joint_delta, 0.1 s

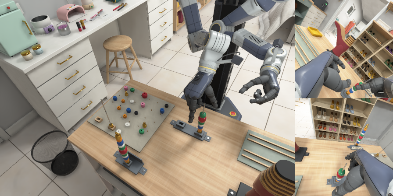R joints -52 44 18 73 -35 -77 63, 560 124 138, 16 34 -93, 91 -42 0, 72, tips 15 -12 123, 15 105 124, 6 44 74, -10 40 66, -21 39 59. L joints 87 -39 -34 120 62 -58 -4, 445 235 172, 78 -60 -18, -61 -79 0, 21, tips 15 -21 125, 15 -72 125, 6 -44 74, -10 -40 66, -22 -39 60. Torso joints 555. Base. Camera 992 237 652, -55 -45 -71, -55 83 -9

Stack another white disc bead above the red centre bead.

R500494501515503494493499t500503501i500500500m500500499r500500500l500500500 L500500500501499500501501t500500500i500500500m500500499l500500500 B500500500
